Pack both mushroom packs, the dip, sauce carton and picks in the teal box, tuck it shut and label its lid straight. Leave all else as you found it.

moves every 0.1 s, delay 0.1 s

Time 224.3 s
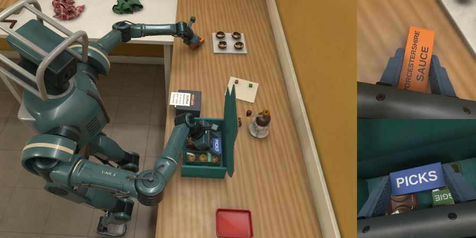C555 R544751394566575497495500400074e481698327 L530761574545576548573500431036e434712530

L500479500
L500466500
L500459499
L500455497
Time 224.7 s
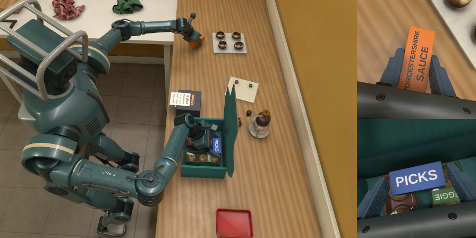C555 R544752394566575497495500400086e481698326 L530748574545576548573500432036e433709532

L499458490500502500500
L498466477500504500500
R500498500 L497476462500506500500
R499490500 L497487452500506500500
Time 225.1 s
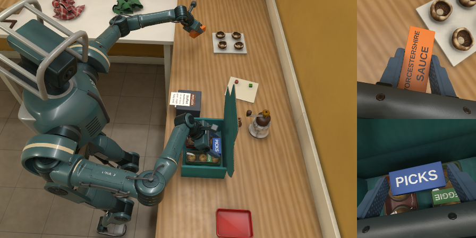C555 R544751394566575497495500400086e481698326 L529734564547575545569500428036e430704533

R497480500 L496494447500507500500
R496468500 L496498445500508500500
R494460499499499501496 L496499445500508500500
R491462493499495501500 L496499445500508500500
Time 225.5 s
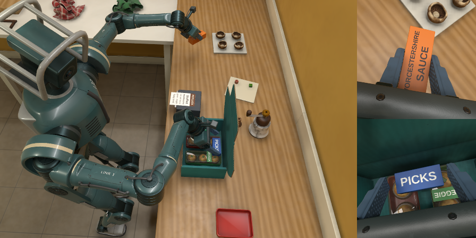C555 R543741394566575497495500400086e480692325 L528733544551575541562500422036e427702534

R489469487500490501500 L497499445500508500500
R488480481500486500496 L496498444500507500500
R488490478499483501500 L496498444500507500500
R488495477499482501496e481497461 L496498445500508500500
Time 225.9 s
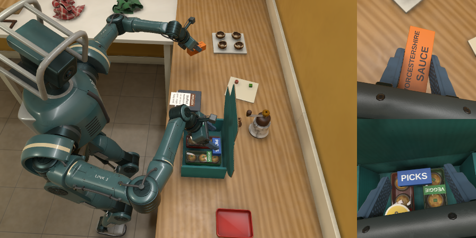C555 R537729387564576509515499401078e475687311 L526732517556575534552500415036e431706533

R488495477500481501500e478498461 L496498445500508500500
R487495477500481501496e477500464 L496498445500508500500
R487494477500482501500e476500467 L497498445500508500500
R487495477499482501496 L496499445500507500500
